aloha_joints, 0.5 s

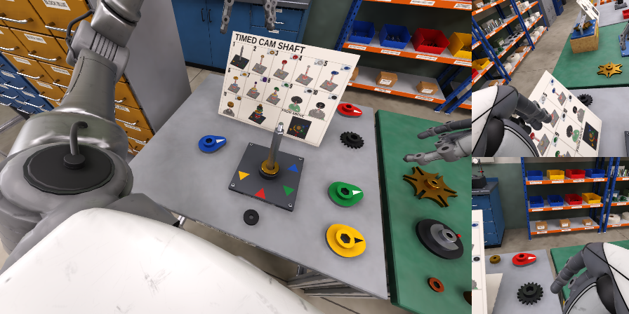R joints 125 80 -118 132 -120 40 -56, 531 -153 226, 16 55 -82, 96 -28 1, 44, tips 12 10 132, 17 92 133, 6 47 80, -11 43 71. L joints 61 67 -14 102 106 -95 11, 598 301 346, -17 -17 -97, -70 71 0, 104, tips 9 10 133, 25 -112 135, 6 -113 135, -11 -113 131. Torso joints 631. Base. Head 32 53. Camera 118 39 521, 51 32 -80, 53 -85 0
[1.061, 1.171, -0.238, 1.784, 1.844, -1.653, 0.185, 1.00, 0.009, 0.010, 0.133, 0.025, -0.112, 0.135, 0.006, -0.113, 0.135, -0.011, -0.113, 0.131, 2.187, 1.388, -2.051, 2.301, -2.100, 0.692, -0.970, 0.42, 0.012, 0.010, 0.132, 0.017, 0.092, 0.133, 0.006, 0.047, 0.080, -0.011, 0.043, 0.071, 0.631, 0.000, 0.000, 0.000, 0.554, 0.927]

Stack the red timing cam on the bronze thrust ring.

[1.061, 1.171, -0.237, 1.786, 1.844, -1.652, 0.186, 1.00, 0.009, 0.010, 0.133, 0.025, -0.112, 0.135, 0.006, -0.113, 0.135, -0.011, -0.113, 0.131, 2.187, 1.389, -2.052, 2.302, -2.101, 0.692, -0.970, 0.42, 0.012, 0.010, 0.131, 0.017, 0.092, 0.133, 0.006, 0.047, 0.080, -0.011, 0.043, 0.070, 0.631, 0.000, 0.000, 0.276, 0.554, 0.927]
